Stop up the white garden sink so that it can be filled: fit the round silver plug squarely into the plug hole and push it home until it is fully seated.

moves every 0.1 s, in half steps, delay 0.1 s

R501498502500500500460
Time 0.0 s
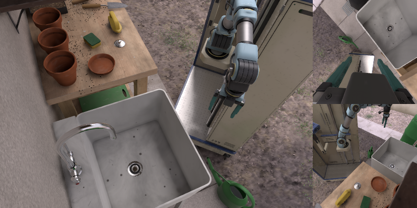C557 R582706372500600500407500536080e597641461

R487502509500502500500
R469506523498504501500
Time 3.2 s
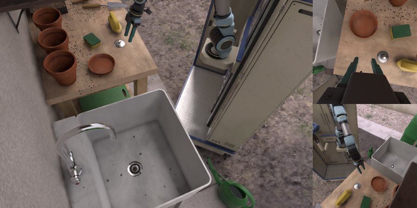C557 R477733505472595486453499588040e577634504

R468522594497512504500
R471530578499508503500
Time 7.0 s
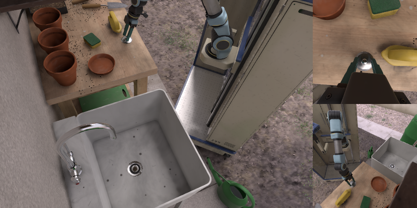C557 R473759530469594486459500591040e559642515

hold
hold
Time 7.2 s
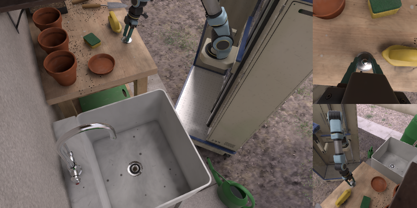C557 R473760530469594486459500591040e559642515

R501498502500500500460
hold
hold
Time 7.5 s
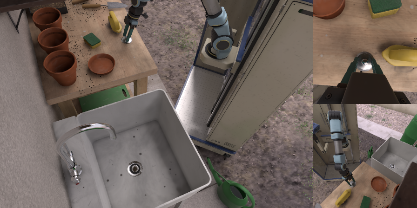C557 R473759530469594486459500591038e559642515

hold
hold
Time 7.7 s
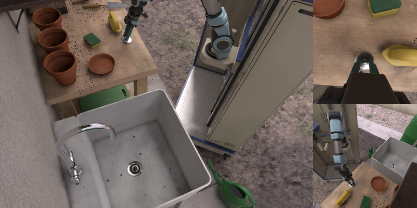C557 R473759530469594486459500591020e559642515

hold
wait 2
R502480499
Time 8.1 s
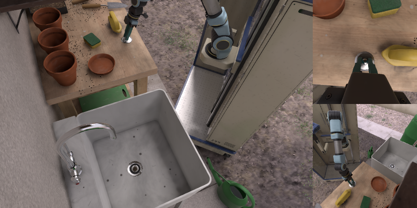C557 R473759530469594486459500591019e559642515

R503460496e519488485
R503436485e532480479
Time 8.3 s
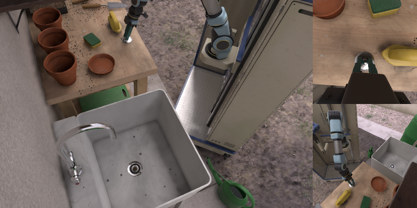C557 R473758530469594486459500591019e560642514

R504424469500498500500e543478478
R508432442500496500500e545478474
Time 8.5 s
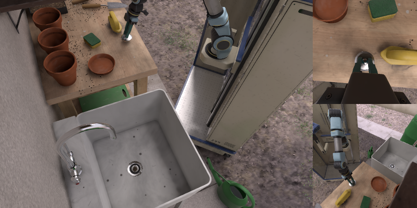C557 R473750528469594486459500591019e566638511

R513454412500492500500
R514478398500492500500
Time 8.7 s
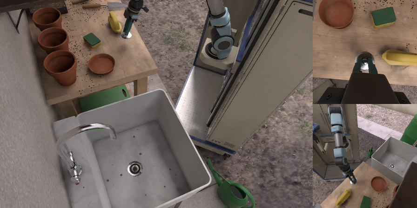C557 R474744523469594486457500591019e568637509

R516494392498492501500
R516502392498490501500
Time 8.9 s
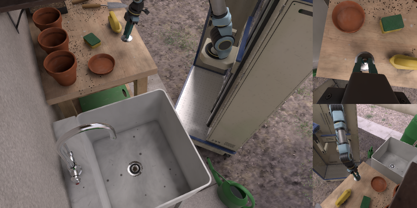C557 R475741511470594485455500589019e572636506

R516504392500490500500
R515502391499492498500
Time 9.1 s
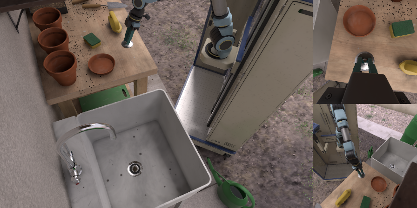C557 R477742500470594484452500588019e574635503

R515502391499492498500
R515502391500490500500
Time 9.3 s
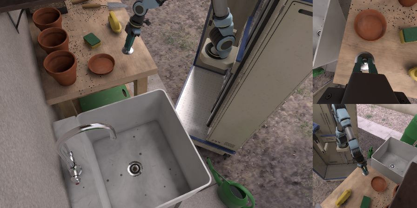C557 R479742488471594483449500586019e575635500

R514502389498490501500
R516502392498492501500
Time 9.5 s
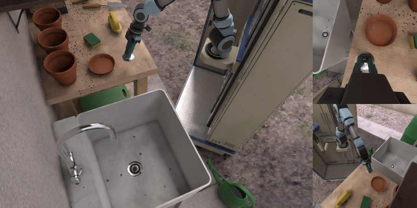C557 R481743473472594481445500584019e575635495

R515502391500492500500
R514502393500492500500
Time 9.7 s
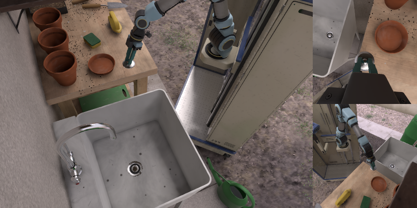C557 R482743461472594480443500582019e575636491

R516502392500492500500
R516500392498490501500
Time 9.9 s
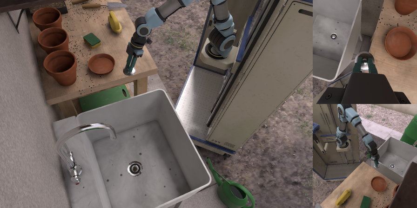C557 R484744449473594480440500580019e574637487

R516502392498490501500
R515502391500492500500
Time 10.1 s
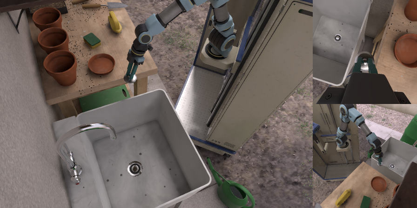C557 R485744440473594479438500579019e574638485

R515502391500492500500e495522442
R514504393500492500500
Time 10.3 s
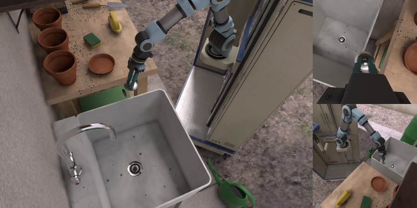C557 R487744425474594478435500576019e573641476

R514508393498492501500
R513516396498490501500
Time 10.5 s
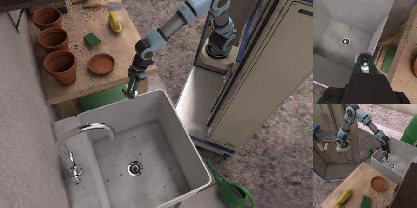C557 R488745416475594478433500575019e573643473

R514524393498490501500
R513536399500492500500
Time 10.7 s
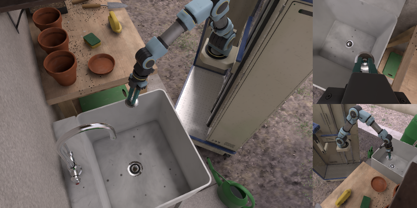C557 R490747402476594476430500572019e570648464

R511546404500492500500
R509556409498492501500
